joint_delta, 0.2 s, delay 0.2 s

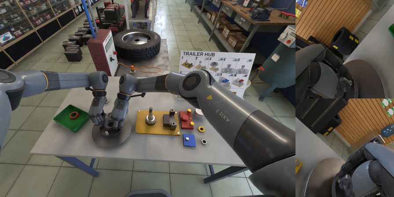R joints 86 8 -119 45 -13 82 35, 447 127 920, -16 24 -96, -96 20 21, 0, tips 14 41 122, 24 57 124, 6 57 122, -13 41 57. L joints 81 48 -114 62 -48 100 2, 466 226 920, -23 -16 -96, 96 -21 -20, 0, tips 13 -39 122, 24 -55 125, 6 -55 122, -13 -42 57. Torso joints 728. Head -2 49. Camera 131 -2 1479, 66 -3 -75, -4 -100 0

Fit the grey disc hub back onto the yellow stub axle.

R538544524572495485524500t508536478i498479490m500486492r500502499 L530535511549502514525500t510461477i498526487m500513493r500499499 T501
